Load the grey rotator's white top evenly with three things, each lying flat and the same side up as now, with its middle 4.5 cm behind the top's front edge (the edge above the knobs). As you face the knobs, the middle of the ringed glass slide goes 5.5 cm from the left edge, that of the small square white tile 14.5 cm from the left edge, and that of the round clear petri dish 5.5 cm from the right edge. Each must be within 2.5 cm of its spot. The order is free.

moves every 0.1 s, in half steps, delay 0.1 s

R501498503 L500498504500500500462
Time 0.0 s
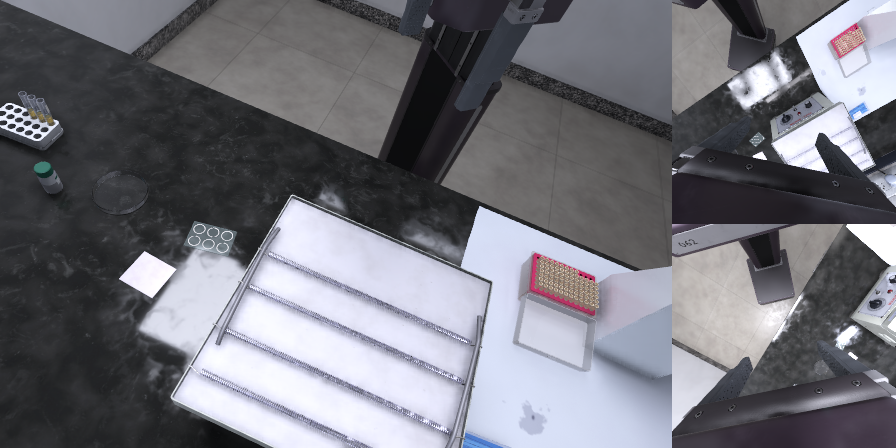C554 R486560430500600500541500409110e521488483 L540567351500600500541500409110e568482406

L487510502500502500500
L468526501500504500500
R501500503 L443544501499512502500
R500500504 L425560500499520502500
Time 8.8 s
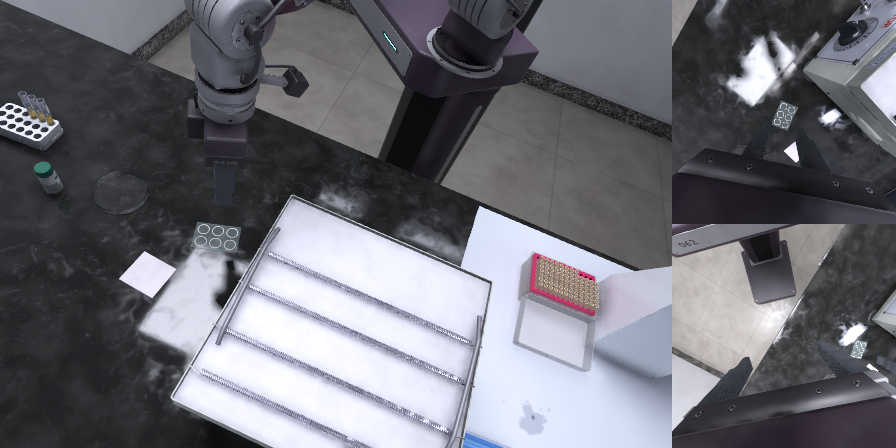C554 R486595430500600500541500409110e521523483 L482635351493600499511500401056e532549390

L475594495499518506500
L484574496499512506500
L494550499
L499526502
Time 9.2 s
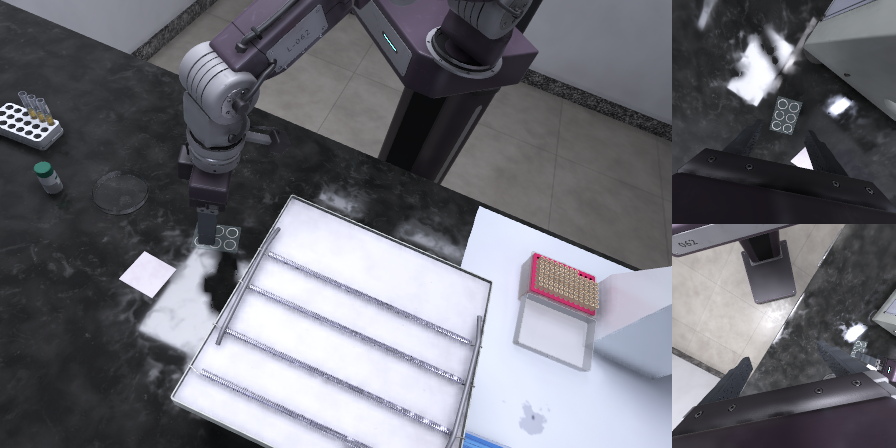C554 R486595430500600500541500409110e521523483 L478653349490599500500500400072e529559387

hold
L501500503
hold
hold
L507508504500502496500
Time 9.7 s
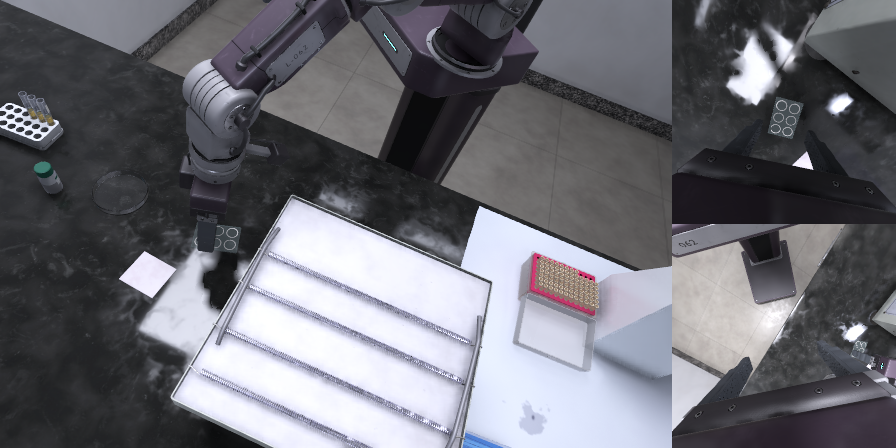C554 R486595430500600500541500409110e521523483 L478655349489599500500500400072e529560387

L515524506500506491500
L513532505500506491500
L507530504
L503522504
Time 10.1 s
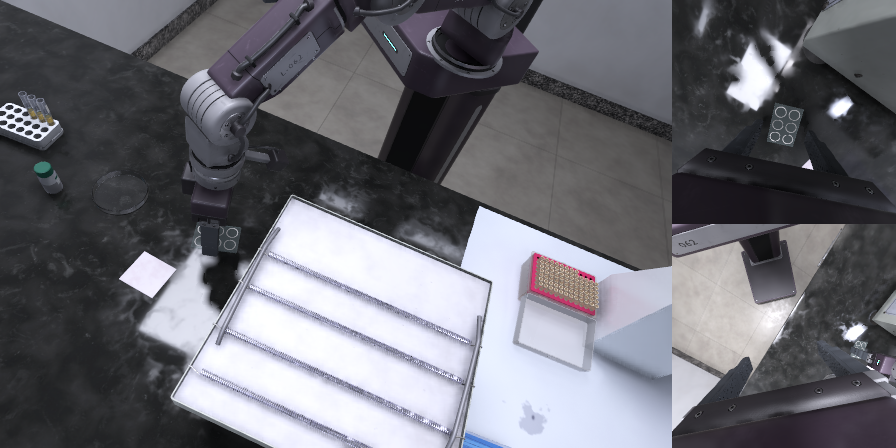C554 R486595430500600500541500409110e521523483 L480661349494600501497500400072e527565386

L501514503
L501508503
L501506503
L501504503
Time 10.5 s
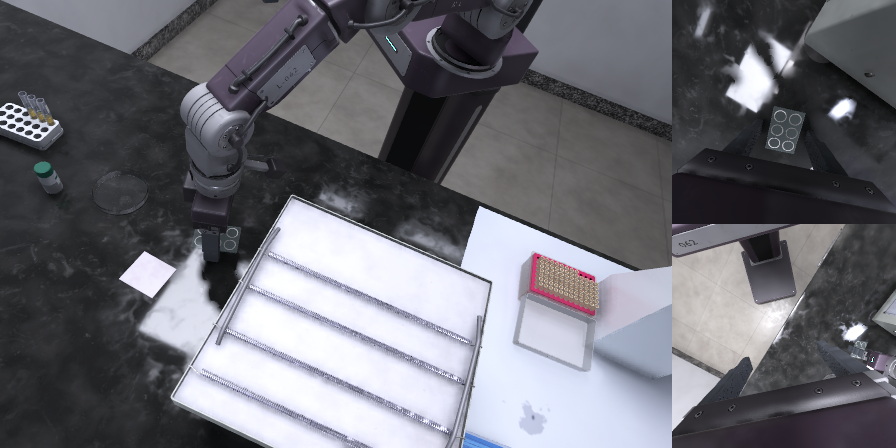C554 R486595430500600500541500409110e521523483 L480664350495600500497500400072e527566386

hold
hold
L501504503500500500460
L501504503500500500460
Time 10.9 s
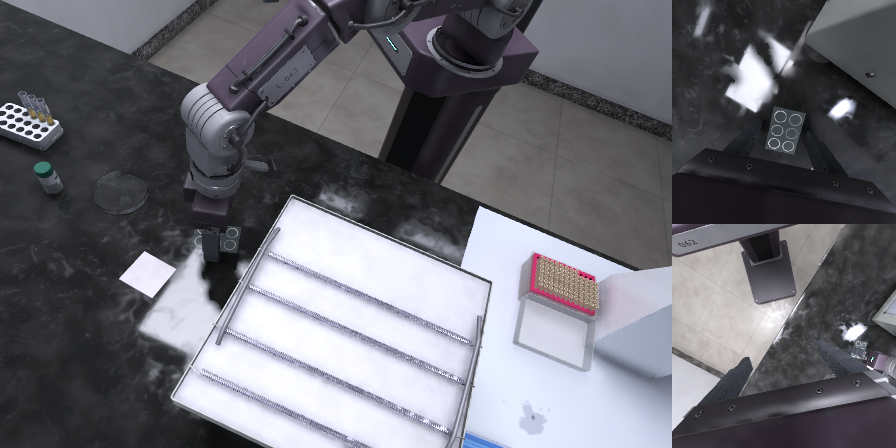C554 R486595430500600500541500409110e521523483 L480664350495600500497500400066e527567386

L502504501500500500460
L502504501500500500490
L502504501500500500490
L502504501500500500490
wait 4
L502492501
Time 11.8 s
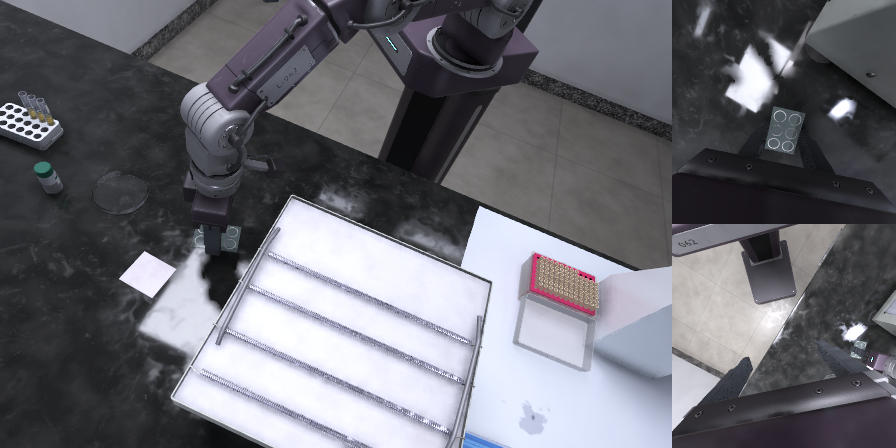C554 R486595430500600500541500409110e521523483 L480664350495600500497500400049e527567386

L501476503
L504446505500494500500
L510420508500486500500
L515400510500478500500
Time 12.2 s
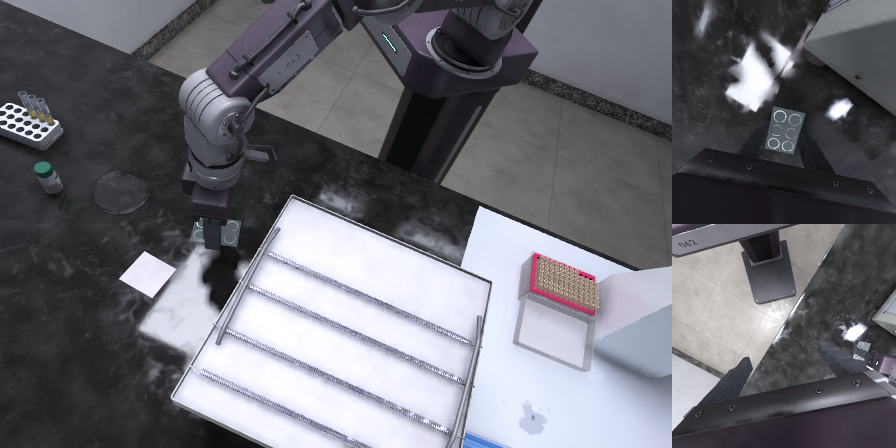C554 R486595430500600500541500409110e521523483 L480654350495600500502500400049e529559387

L519390508500472500500
L521386503501468498500
L526388498501466498500
L533390493501464498500
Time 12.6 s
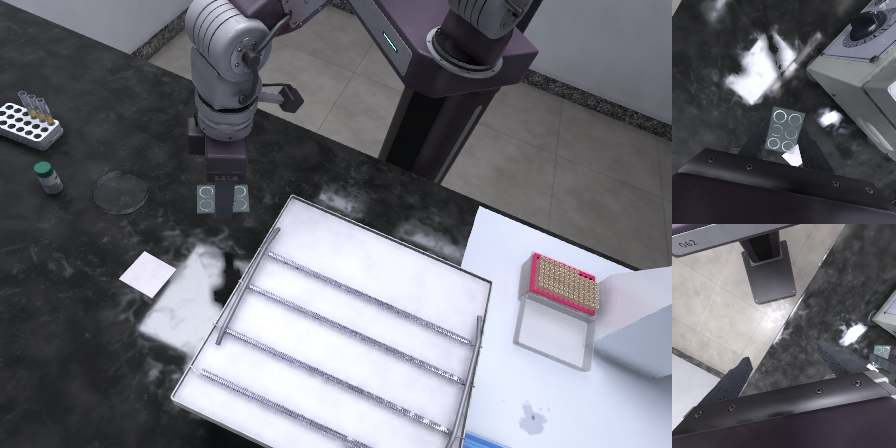C554 R486595430500600500541500409110e521523483 L484631350495600498524500403049e535545391

L543394487501462498500
L557402479501462498500
L570414472500460500500
L579430464500460500500
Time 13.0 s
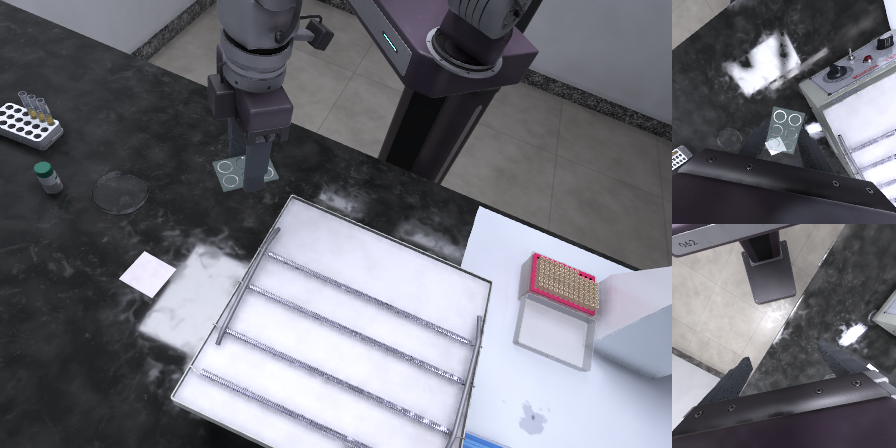C554 R486595430500600500541500409110e521523483 L496611345495600497550500414049e543535393

L588446457501462498500
L594462449501462498500
L598474446501462498500
L600486446499462497500
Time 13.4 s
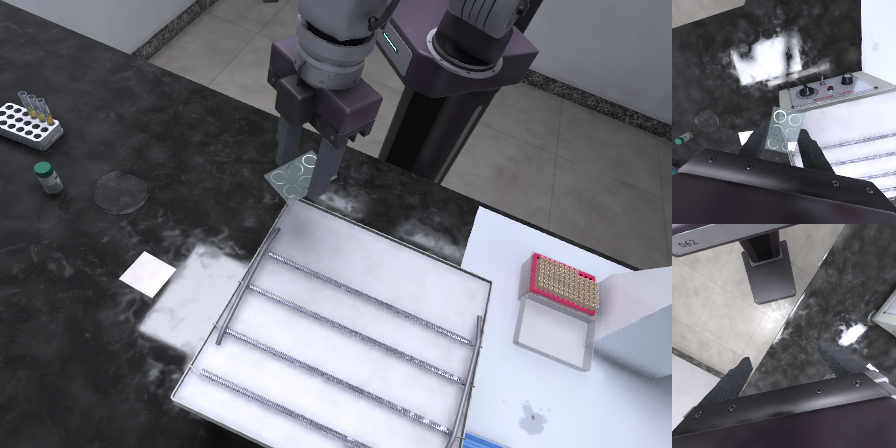C554 R486595430500600500541500409110e521523483 L515602335496600497572501431049e553531390

L600494446498462499500
L599502445498464499500
L599510445498466499500
L597518444499470497500
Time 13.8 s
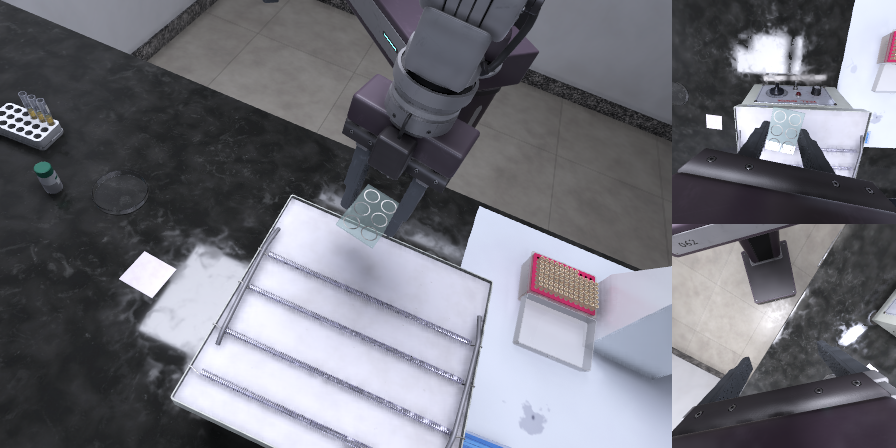C554 R486595430500600500541500409110e521523483 L536603322497600496588501453049e562532384

L594524444499474497500
L586532451498482499500
L575536459
L549532472
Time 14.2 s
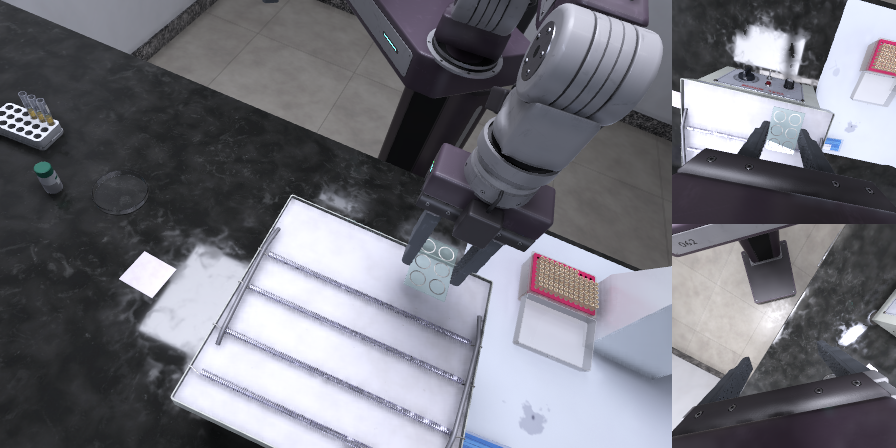C554 R486595430500600500541500409110e521523483 L554610311498600496594501465049e569537377

L526526487
L511514497
hold
hold
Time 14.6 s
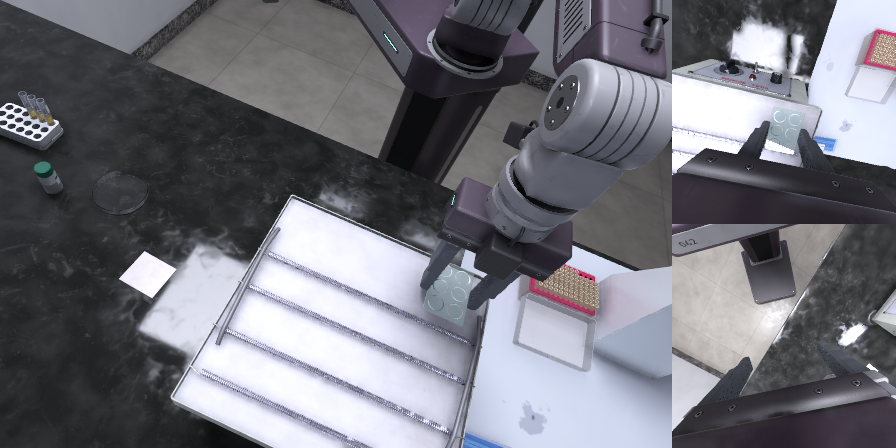C554 R486595430500600500541500409110e521523484 L557613309498600495594500465049e570539375

hold
L502508505
L501516507500502500500
L501516507
L500510504
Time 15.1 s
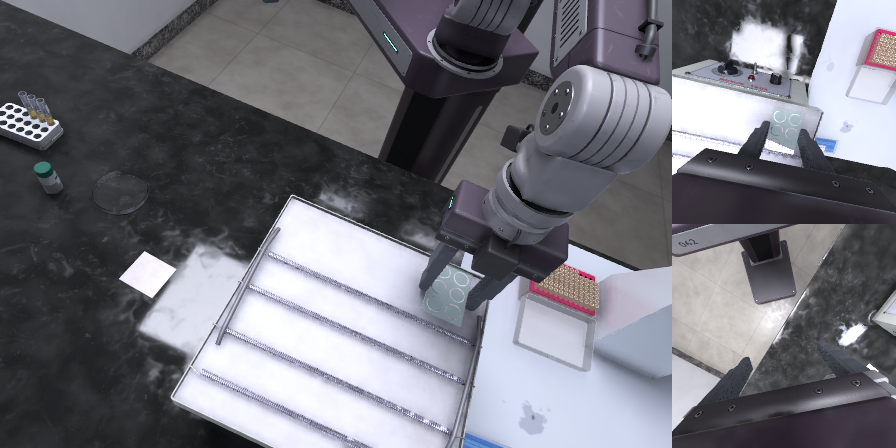C554 R486595430500600500541500409110e521523483 L557616310498600495593500464049e570539375

L501504503
L501502503500500500511
hold
hold
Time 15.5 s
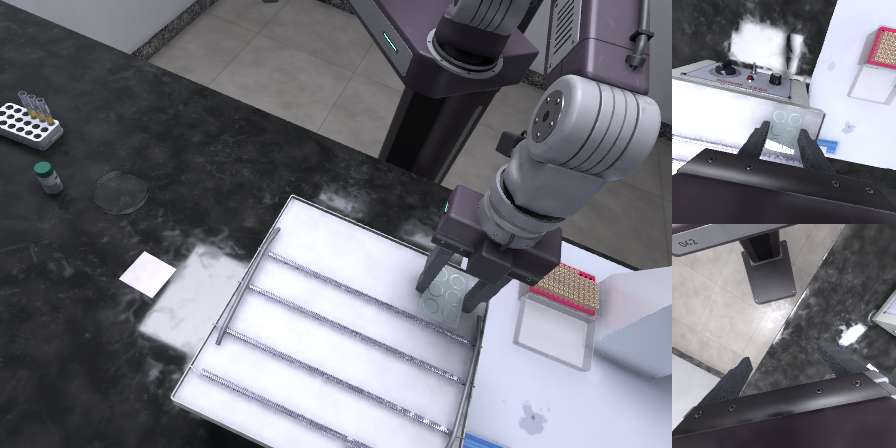C554 R486595430500600500541500409110e521523483 L557617310498600495593500464049e570539375

hold
hold
hold
L501488503
L497474505
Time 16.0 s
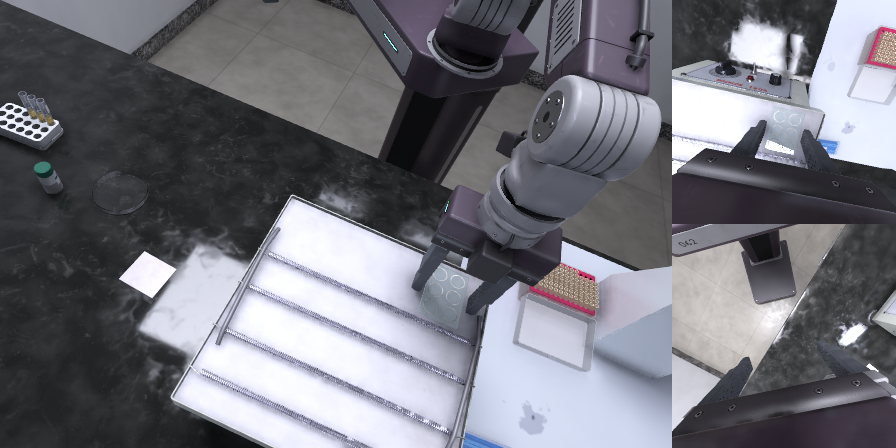C554 R486595430500600500541500409110e521523483 L557617310498600496593500464060e570539375

L482452513
L462436523500502500524
L438430530496502503500
L423434533493502505500
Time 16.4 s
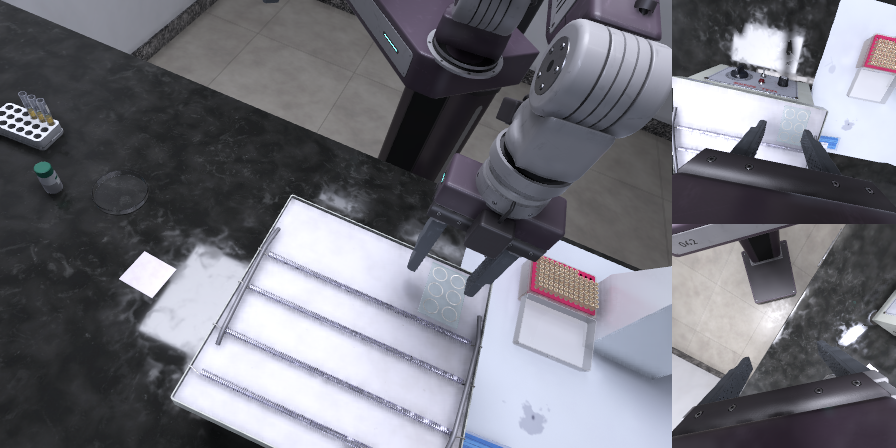C554 R486595430500600500541500409110e521523483 L550605313498600494593500463064e567535379

L410448535491502504500
L403462536488502505500
L397476535487502507500
L395486534487502507500
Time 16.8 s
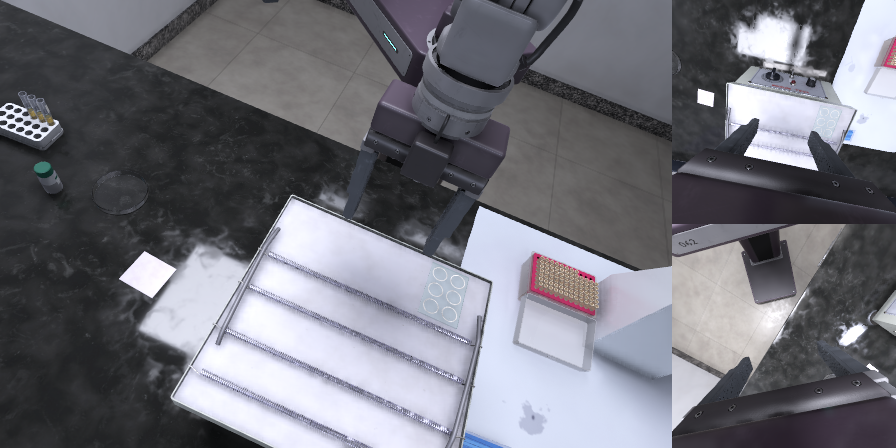C554 R486595430500600500541500409110e521523483 L529597320494599486592500462084e560529388

L395496534487502507500
L393504533486504508500
L394514531486504508500
L396524527485502507500
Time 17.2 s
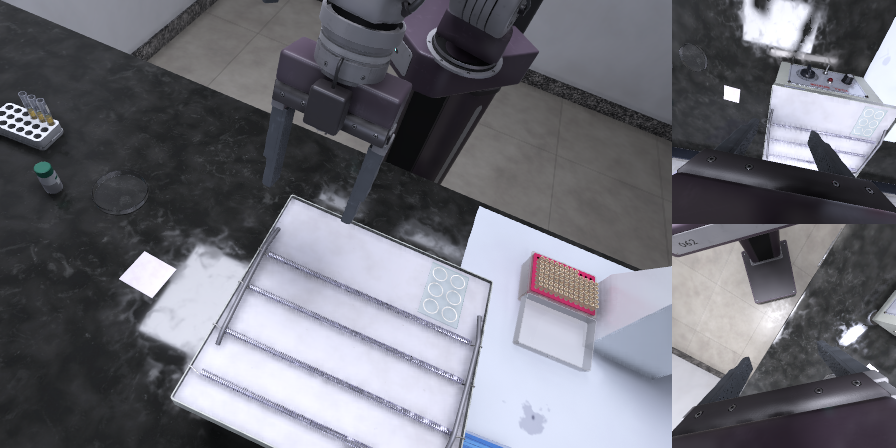C554 R486595430500600500541500409110e521523483 L506598327490597476592500460084e552529393

L397534526485502507500
L401540523486504508500
L405552519486504508500
L409560516486504508500
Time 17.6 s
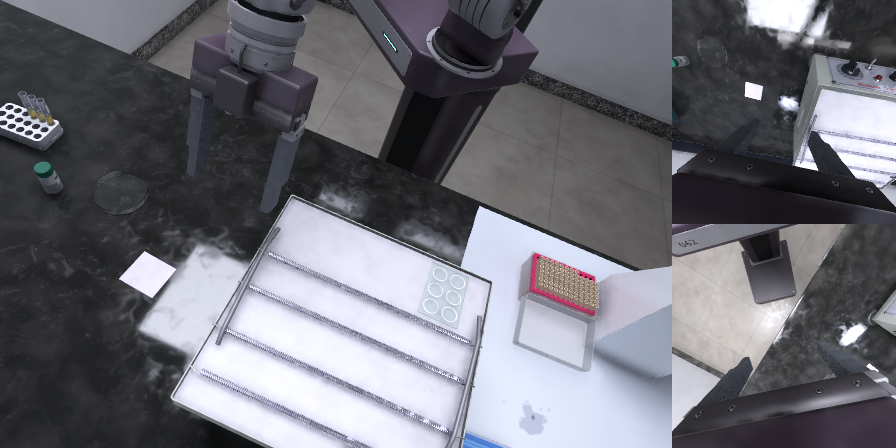C554 R486595430500600500541500409110e521523483 L485607331485593467591500458084e542533396

L416570511486504508500
L425578507487502507500
L435586503487502507500
L441592500487502507500
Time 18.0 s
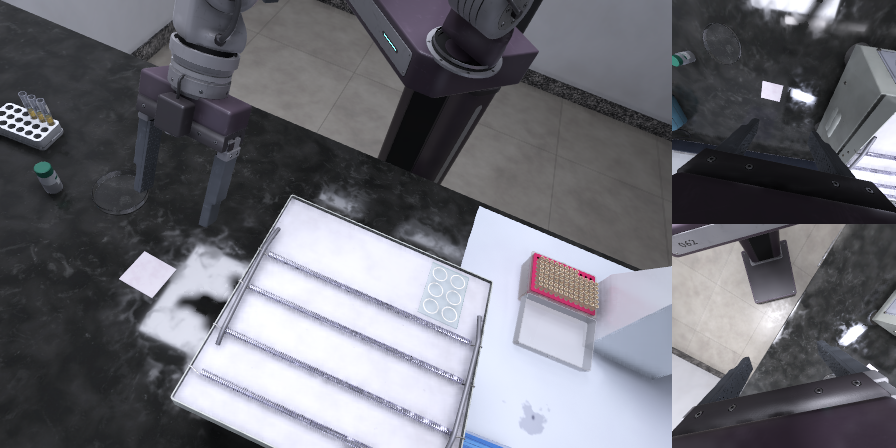C554 R486595430500600500541500409110e521523483 L468623333481589459590500457084e531544396

L450596495491502504500
L460600494
L470596493
L479586493
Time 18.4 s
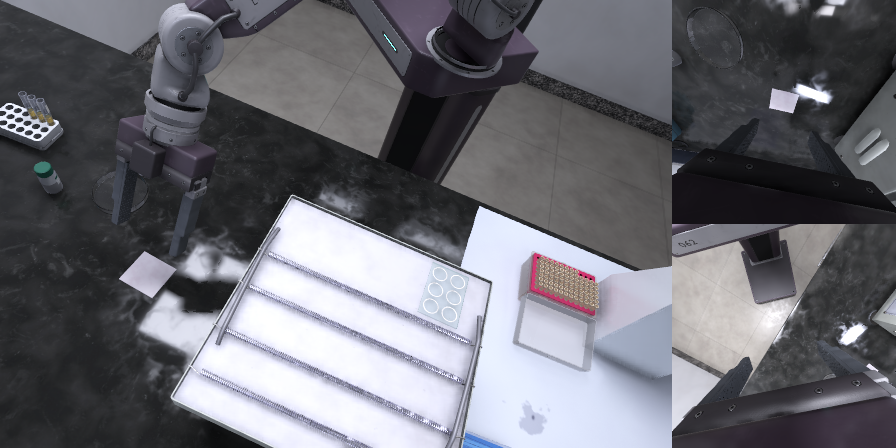C554 R486595430500600500541500409110e521523483 L459644332479587456590499456084e523560394

L488564493
L496542495
L499518497
hold
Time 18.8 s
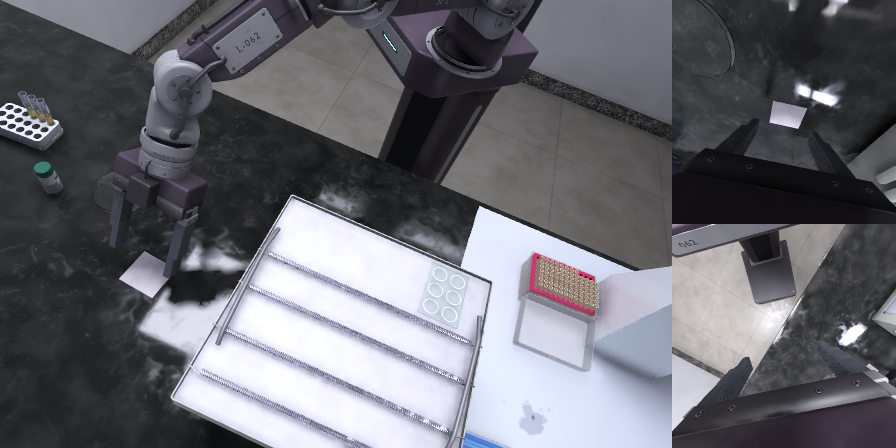C554 R486595430500600500541500409110e521523484 L457654331479587456590499456084e521570393

L502498501499500502500
hold
hold
L504512502
